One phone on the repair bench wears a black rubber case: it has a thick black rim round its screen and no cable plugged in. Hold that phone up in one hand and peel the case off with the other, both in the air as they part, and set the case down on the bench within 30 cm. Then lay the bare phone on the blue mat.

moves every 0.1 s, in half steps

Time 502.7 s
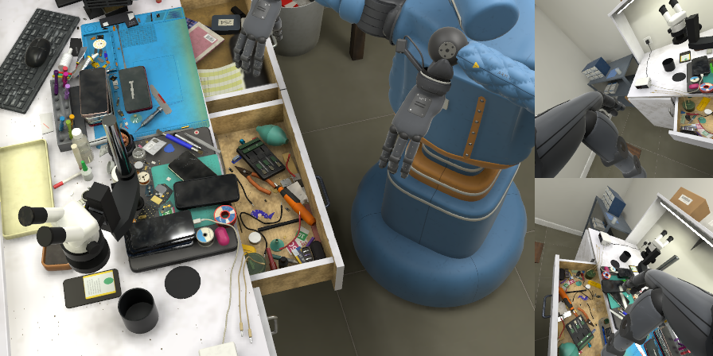C557 R496851564500600500447500415096t517487622i529606624m506607625r482607621e499853643 L564829481500600500553500585096t517513622i529394623m506393625r482393621e648803475

R504496501 L504498501
hold
Rr501490501
Rr504458495
Rr505437468
Rr503451449
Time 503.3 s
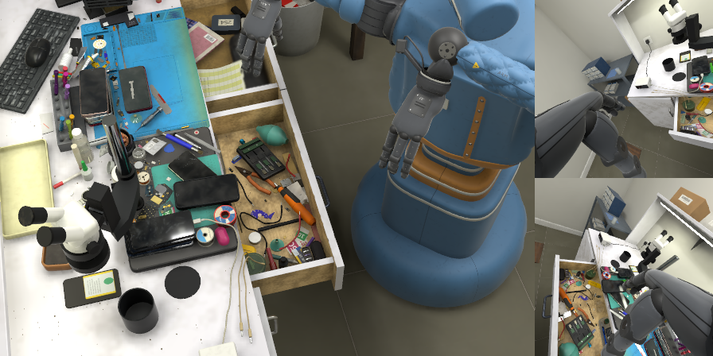C557 R496851564500600500447500415096t517487622i529606624m506607625r486561612e499853643 L564829481500600500553500585096t517513622i529394623m506393625r482393621e648803475

Rr501479456
Rr500497478
R502498500r500500492
Rr500500497
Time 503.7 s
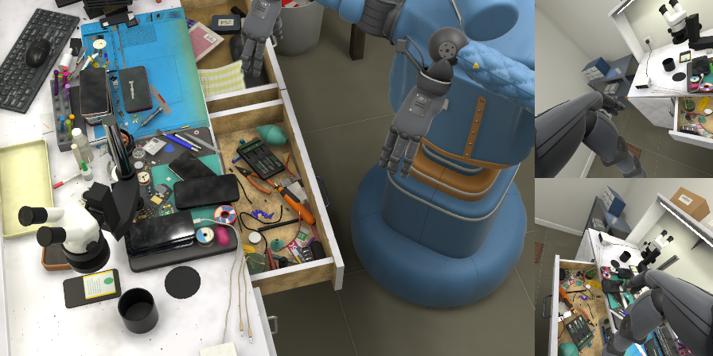C557 R496851564500600500447500415096t517487622i529606624m506607625r487540567e499853643 L564829481500600500553500585096t517513622i529394623m506393625r482393621e648803475

hold
Lr501511501
Lr504542495
Lr505562468
Lr503550450
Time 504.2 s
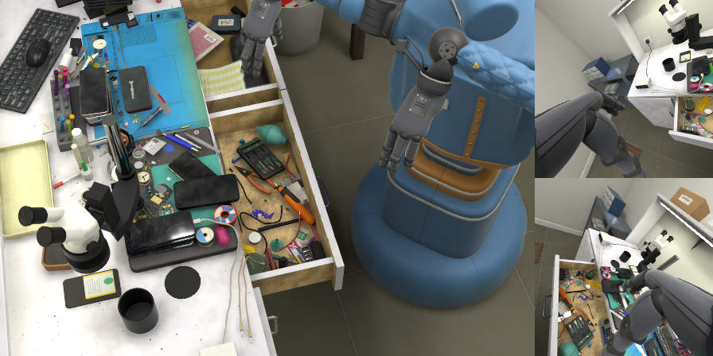C557 R496851564500600500447500415096t517487622i529606624m506607625r487540567e499853643 L564829481500600500553500585096t517513622i529394623m506393625r486439612e648803475

Lr501522458
hold
Lr500501494
Lr500499495
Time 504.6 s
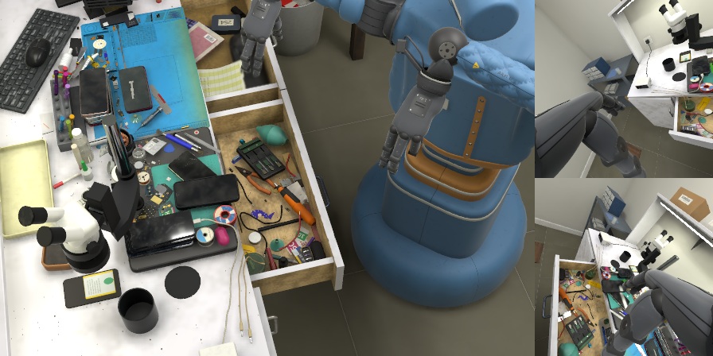C557 R496851564500600500447500415096t517487622i529606624m506607625r487540567e499853643 L564829481500600500553500585096t517513622i529394623m506393625r487461570e648803475

hold
Lr500499498
Re495502495
hold
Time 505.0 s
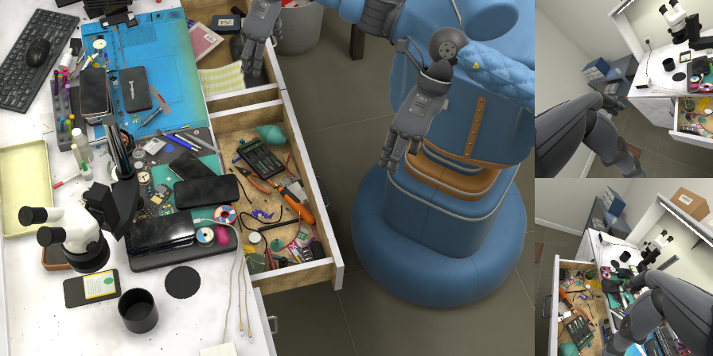C557 R496851564500600500447500415096t517487622i529606624m506607625r487540567e499854643 L564829481500600500553500585096t517513622i529394623m506393625r487460567e648804475

Re493506491 Le494502499
hold
hold
Re495504491 Le494502499
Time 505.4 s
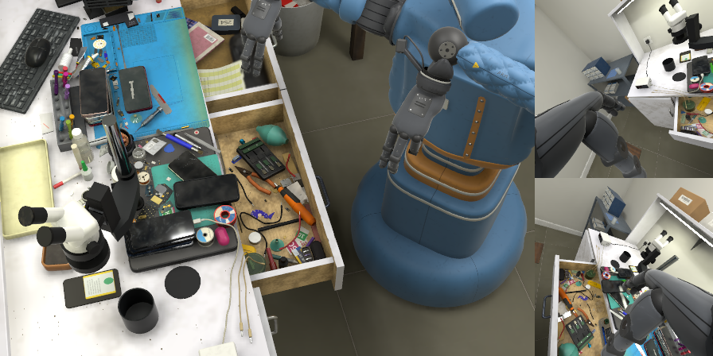C557 R496851564500600500447500415096t517487622i529606624m506607625r487540567e498854642 L564829481500600500553500585096t517513622i529394623m506393625r487460567e648804475

hold
hold
Re495504493 Le496502499
hold
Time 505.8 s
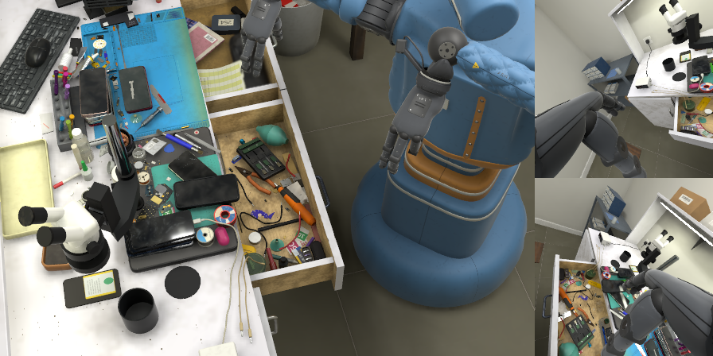C557 R496852564500600500447500415096t517487622i529606624m506607625r487540567e498856641 L564829481500600500553500585096t517513622i529394623m506393625r487460567e648804475

hold
Re495506491 Le496502499
hold
hold
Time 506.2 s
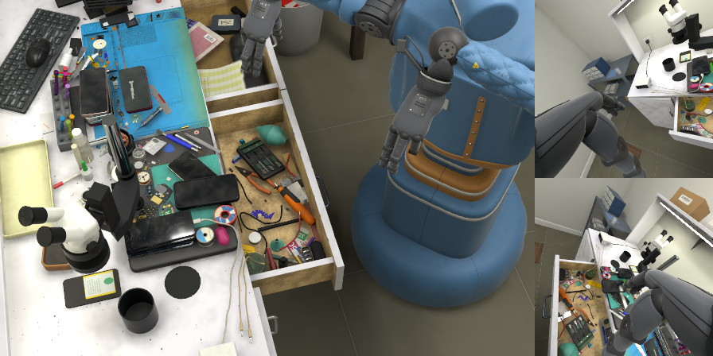C557 R496851564500600500447500415096t517487622i529606624m506607625r487540567e497857639 L564829481500600500553500585096t517513622i529394623m506393625r487460567e648804475

Re495504491 Le496502499
hold
Re495506491 Le496502499
hold
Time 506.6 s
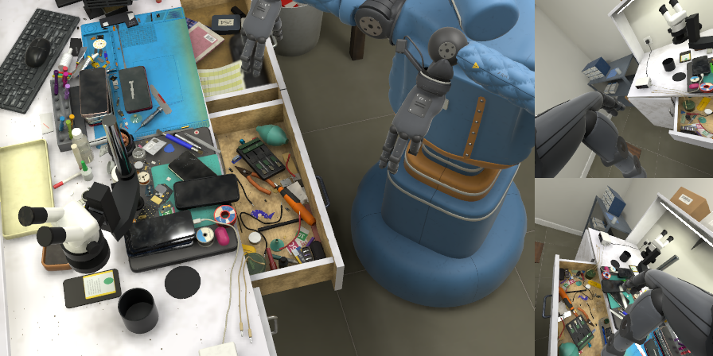C557 R496851564500600500447500415096t517487622i529606624m506607625r487540567e496858638 L564829481500600500553500585096t517513622i529394623m506393625r487460567e648804475

Re495506489
hold
Re494508487
hold
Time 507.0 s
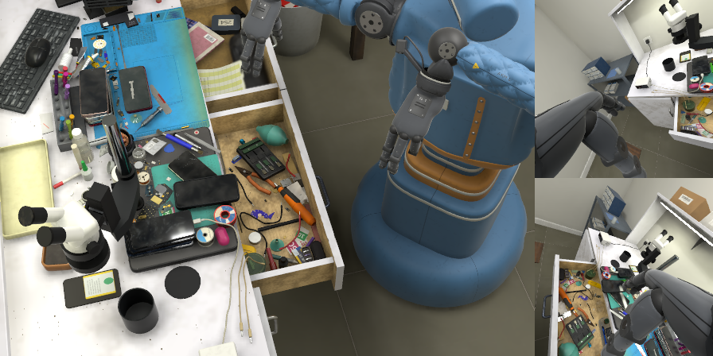C557 R496851564500600500447500415096t517487622i529606624m506607625r487540567e495859636 L564829481500600500553500585096t517513622i529394623m506393625r487460567e648804475

Re492512485
Re489518478
Re489514476
hold
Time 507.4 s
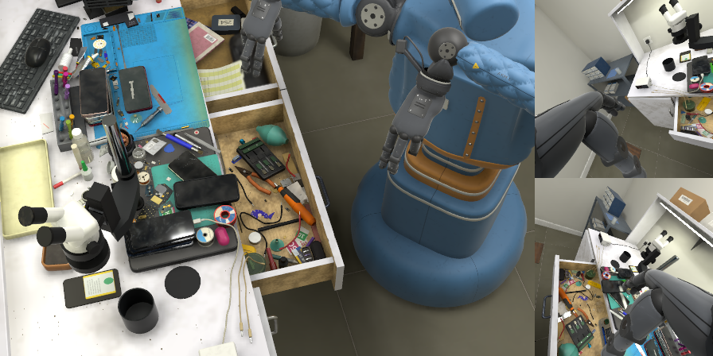C557 R496851564500600500447500415096t517487622i529606623m506607625r487540567e493862631 L564829481500600500553500585096t517513622i529394623m506393625r487460567e648804475

hold
hold
hold
R493506489500496500500t500502501i500499501m500498500 L506506497493504505500t500498501i500501501m500502500
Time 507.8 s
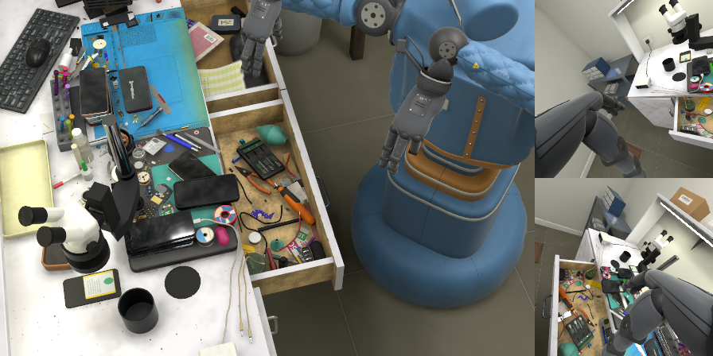C557 R496851564500600500447500415096t517487622i529606624m506607625r487540567e493863631 L564829481500600499554501584096t517513622i529394624m506393625r487460567e648804475

R481518477500494500500t500505501i500496501m500495500e503504505 L509514493484508510500t500493502i499507501m500507500
R472528466500492500500t500504501i500495501m500495500e506504513 L512520488478510513500t500489502i499512501m500512500
R465532461500490502500t500503501i500497501m500499500e505502509 L516524488473512516500t500490501i499514500m500512500
R461534458500488502500m500498500e501502504 L516530488471512518500t500488500i499512500m500512500
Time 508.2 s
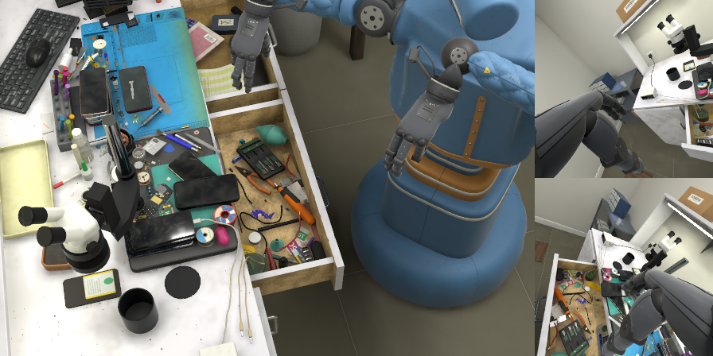C557 R489859555500600501453501412094t517492623i529601625m506603625r487540567e494863632 L566834478488598482559522578077t517501624i528409625m506406625r487460567e655805471

R462536456500488502500 L516530486471514518500t500490500i499512500m500512500
R462536456498490502500 L516528486473514516500t500490500i499513500m500512500e537516479
R464532457498490502500e500476502 L516528486473512516500t500489500i499510500m500512500
R469528465498490500500e501468506 L514524488476510515500t500490500m500505500
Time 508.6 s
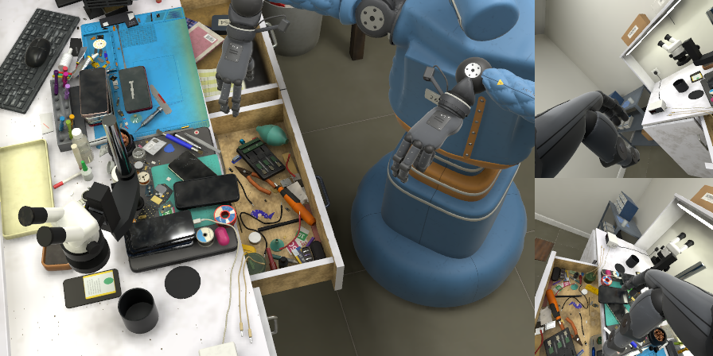C557 R480867546500600501461501408092t517493624i529601625m506601625r487540567e494860633 L568841474474589463562545564049t517487624i526423625m506422625r487460567e663809467

R472524472498490500500e494502487 L512522490480510511500t500492500m500505500
R474522472498490502500e485534462 L511518491482510512500t500495499i500505499m500505499r500500499
R470526466500488502500 L514522488478510513500t500500499i500501500m500502500r500499500
R467532459500482502500 L516528486474512514500t500494499i500503500m500503499r500500499
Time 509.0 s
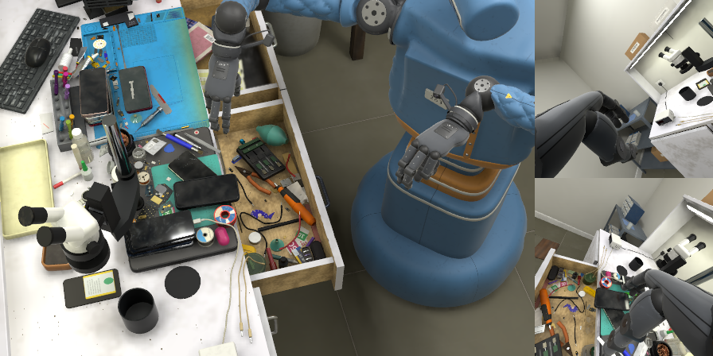C557 R473873538500600500470500405092t517493624i529601625m506601625r487540567e491864627 L570846471462579452562560550040t517482623i526426624m506425624r487459566e668813463

R466534457500478502500 L514532484473514516500t499500500i500498500m500499500r500500501
R464536457500476500500 L514530484473514518500
R463534459500476500500 L516530486471514518500e523544479
R463532459500476502500 L516530486471512518500t500501500
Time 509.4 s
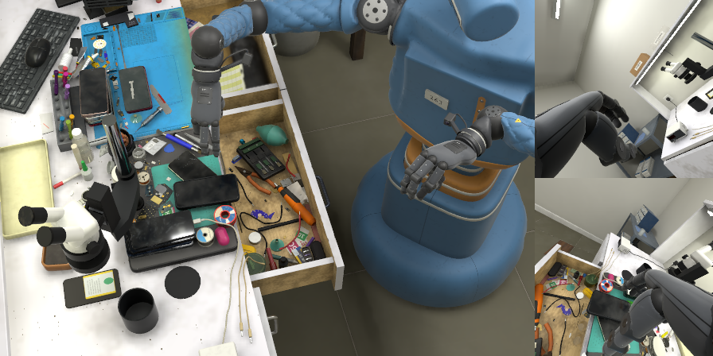C557 R464882528501600501488501401092t517493624i529601625m506601625r487540567e489873614 L572853467447562441557577529040t516481623i526425624m506425624r487460567e674823458

R463532459498476502500 L514530484471512518500
R465532459498476502500 L515532482471514518500
R465532459500474502500 L514532484471514518500e531560482
R465532461500476502500 L514530486471514516500e526552489
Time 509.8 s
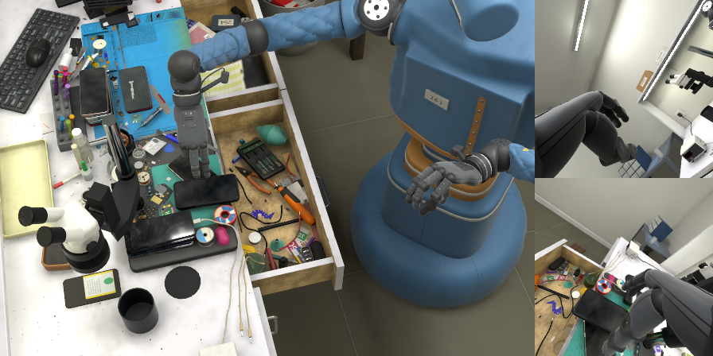C557 R456889519500600500507500400092t517493624i529601625m506601625r487540567e488876600 L574860463435540436548587506040t516481623i526425624m506425624r487460567e679835454

R472524470500482502500 L512522488478510513500
R483514479500488502500 L509514491486508510500
R493504491500494502500 L506504497493504505500
hold
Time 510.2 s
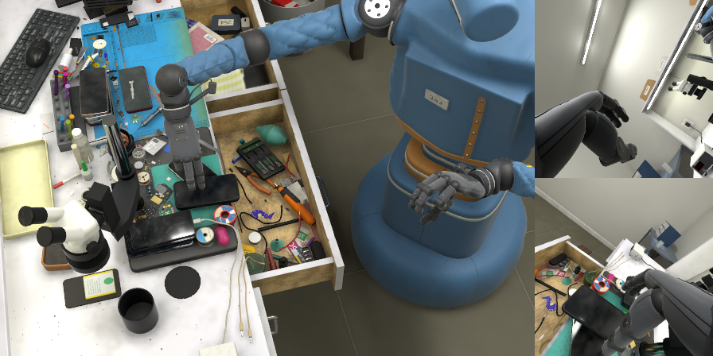C557 R452893515500600500515500401092t517493624i529601625m506601625r487540567e489876592 L576862462430531436543590495040t516481623i526425624m506425624r487460567e683842453

hold
hold
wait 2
R504496503
R506494503 L504494503
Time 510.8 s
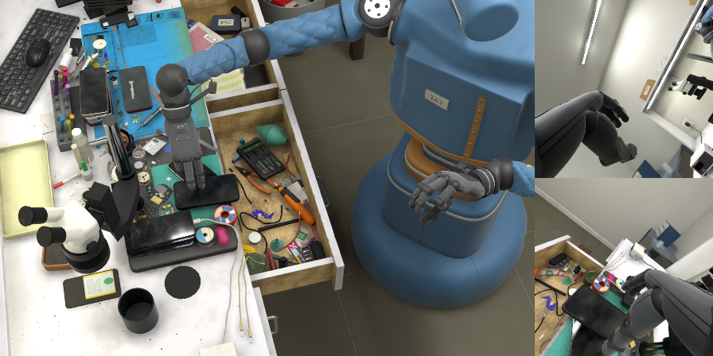C557 R452893515500600500515500401092t517493624i529601625m506601625r487540567e489876592 L575862462430531436544590496040t516481623i526425624m506425624r487460567e683842453

hold
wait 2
L502498500
R502498500 L502500500
Re505490495 Le498496502
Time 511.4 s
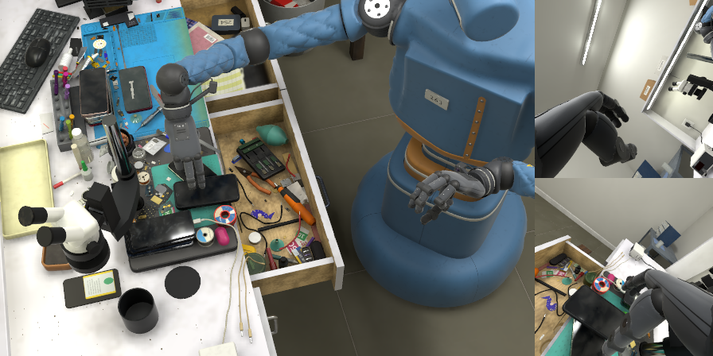C557 R452893515500600500515500401092t517493624i529601625m506601625r487540567e489876592 L576862462430531436544590496040t516481623i526425624m506425624r487460567e683842453

Re508482497 Le495490505
R504498503e510478497 Le495486505
Re510478497 L502502500e493486507
R502500500e513476496 Le493484507
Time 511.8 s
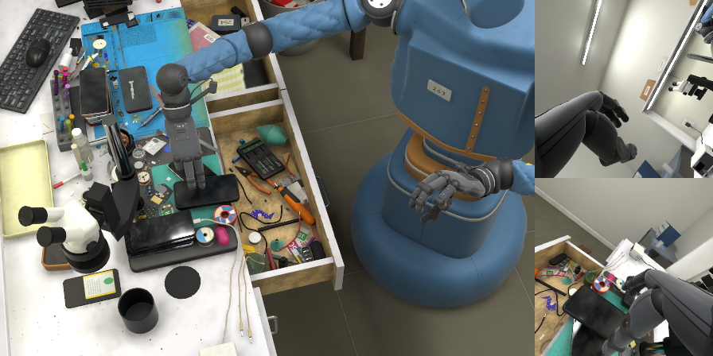C557 R452893515500600500515500401092t517493624i529601625m506601625r487540567e491872593 L575862462430531436543590496040t516481623i526425624m506425624r487460567e683839454

Re513474496 Le495484507
Re513472496 Le495484507
Re511474495 L504498503e493484507
R504496501e511476493 Le493484507
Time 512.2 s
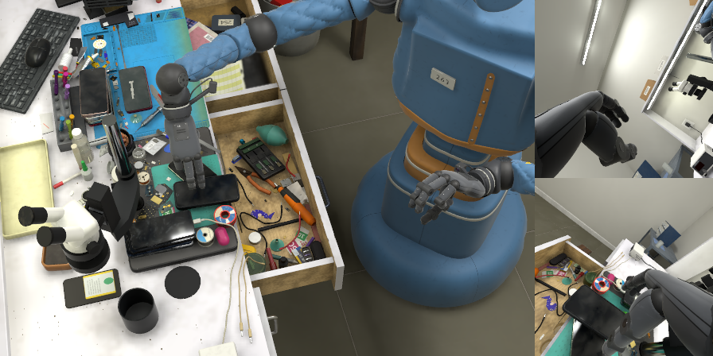C557 R452893515500600500515500401092t517493624i529601625m506601625r487540567e493866594 L576862462430531436543590496040t516481623i526425624m506425624r487460567e682835456

Re509480493 L502496500e495488505
Re507484495 Le495490503
R504496503
hold
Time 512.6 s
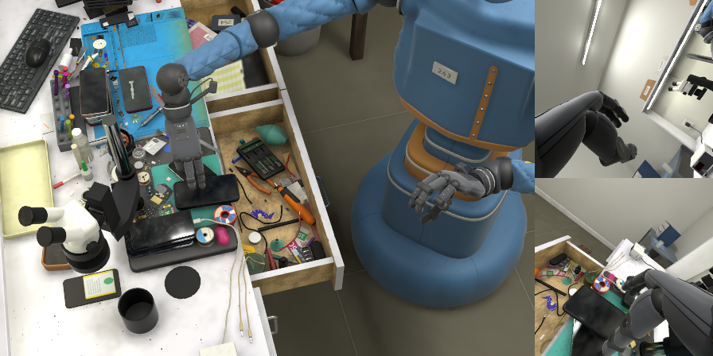C557 R452893515500600500515500401092t517493624i529601625m506601625r487540567e494863594 L576862462430531436543590496040t516481623i526425624m506425624r487460567e681833457

hold
hold
hold
hold
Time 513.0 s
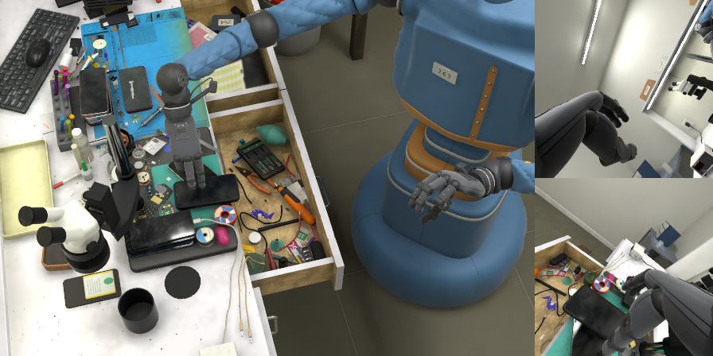C557 R452893515500600500515500401092t517493624i529601625m506601625r487540567e494863594 L576862462430531436544590496040t516481623i526425624m506425624r487460567e681833457

R503512494
R504530488
R504548484
R504554486
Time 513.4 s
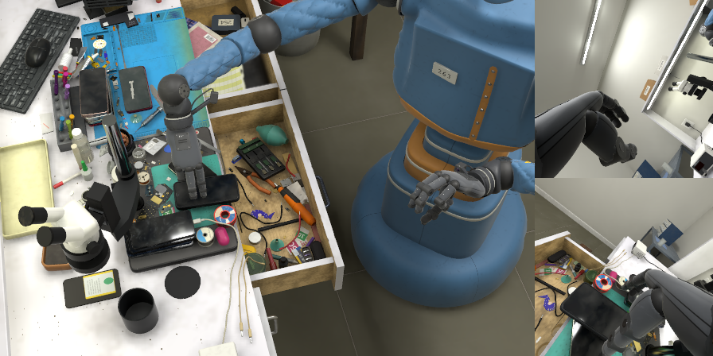C557 R453901512500600500515500401092t517493624i529601625m506601625r487540567e495865592 L576862462430531436544590496040t516481623i526425624m506425624r487460567e681833457

R503544490
R503528496
R502512500
hold
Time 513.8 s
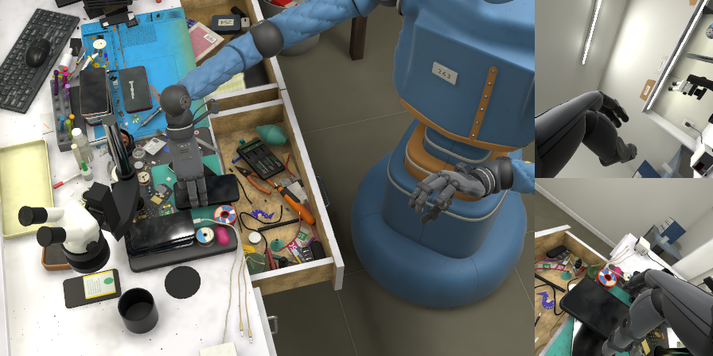C557 R453907511500600500515500401092t517493624i529601625m506601625r487540567e497868590 L576862462430531436544590496040t516481623i526425624m506425624r487460567e681833457

hold
R504506501
R504518501
R502526502498502500500
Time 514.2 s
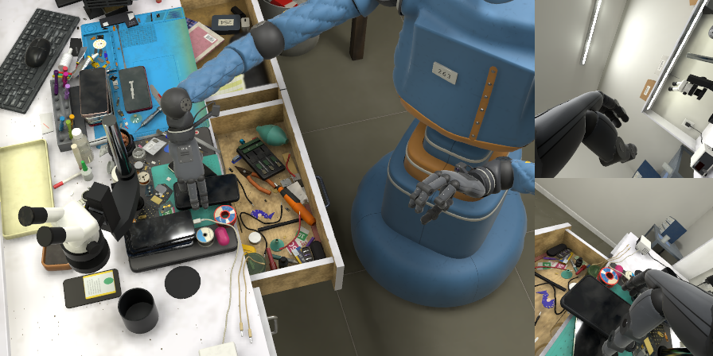C557 R453910511500600500515500401092t517493624i529601625m506601625r487540567e497869590 L576862462430531436543590496040t516481623i526425624m506425624r487460567e681833457

R502530502
R504526503
R504516503
R502504502
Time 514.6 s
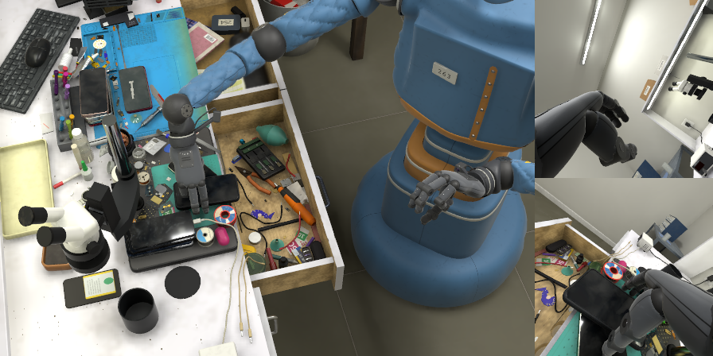C557 R453916511500600499514499401092t517492624i529601625m506601625r487540567e498871590 L576862462430531436544590496040t516481623i526425624m506425624r487460567e681833457

hold
hold
Rt500502500i500498500m500497500
Rt500504500i500496500m500495500
Rt500505500m500495500
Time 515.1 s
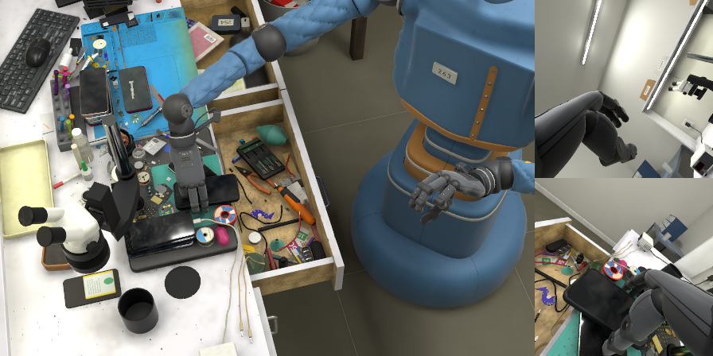C557 R453916511500600500514500401087t517494623i528597625m506597625r487540567e498871590 L576862462430531436543590496040t516481623i526425624m506425624r487460567e681833457

Rt500506500i500497499m500495500
Rt500506500i500497499m500495500
Rt500507500i500496500m500500501
Rt500507500i499494500m500501500
Rt500508501i500498501
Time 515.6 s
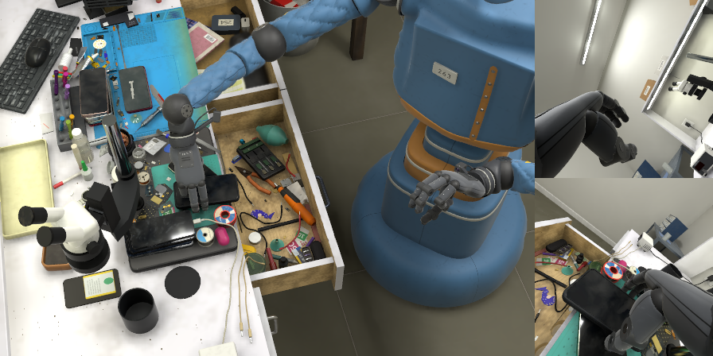C557 R453915511500600500514500401078t517500623i528593624m506595625r487540567e498871590 L576862462430531436543590496040t516481623i526425624m506425624r487460567e681833457

Rt500508500i500499500
Rt500515501i499493501m500494500r500500499
Rt501528499i499485500m500487499r500500497
Rt503539495i498478499m500482498
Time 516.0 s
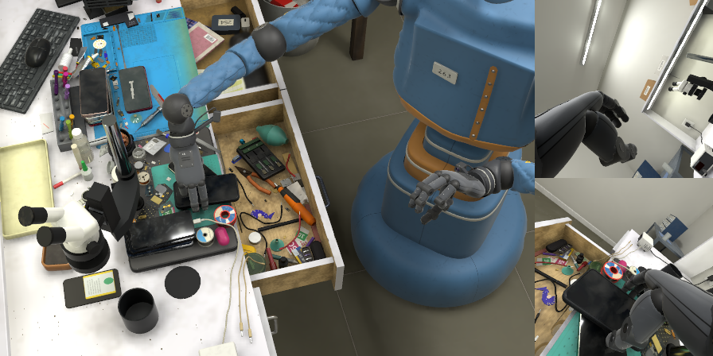C557 R453915511500600500514500401074t516502623i528592625m506593625r487540565e498871590 L576862462430531436543590496040t516481623i526425624m506425624r487460567e681833457

Rm500484498r500500497
Rt503540494i498479499m500484498r500500497
Rr500500497
Rr500500497
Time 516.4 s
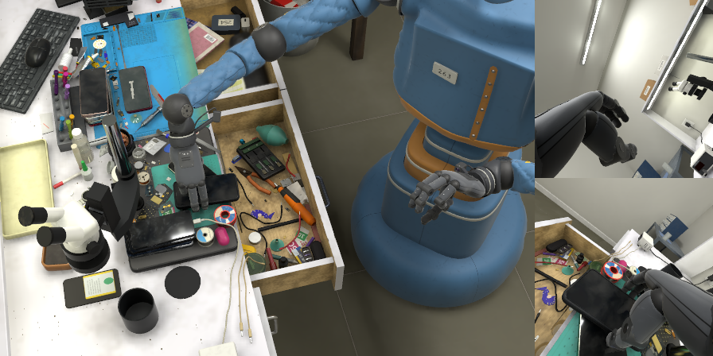C557 R453915511500600500514500401072t516503623i528592625m506592624r487540561e498871590 L576862462430531436543590496040t516481623i526425624m506425624r487460567e681833457

hold
R504494501r500501497 L502498502498500500500t500497500i500502500m500502500
R506472501 L501500506490500499500t500495500i500504500m500504500e500514500
R510444501 L501504510482500497500e502528500
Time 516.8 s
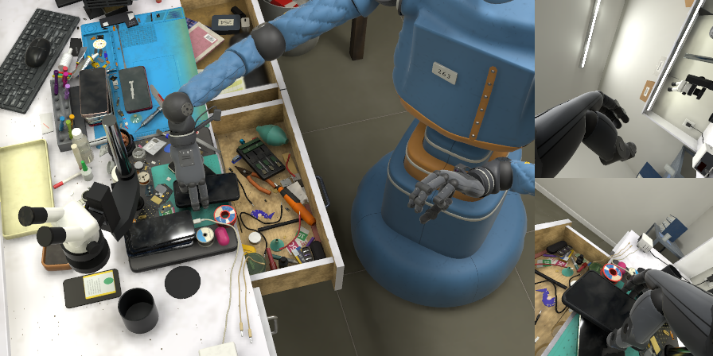C557 R453912511500600500514500401072t515503623i528592625m506592624r487541558e498870591 L575862462430528434544589491034t517478623i526428624m506427624r487460567e681834457

R518416501499502496500t505539494m500483498r500501499 L500508512475498494500t500496500i500503500m500504500e500532500
R529406498497504490500 L500512516469498494500i500501500m500501500r500500499e496532499
R544426490495506481500 L498514516467500491500t501487497i500506499m500506498r500500497
R557454480494506471500 L498512516469498492500t500501500i500499500m500500501r500500499
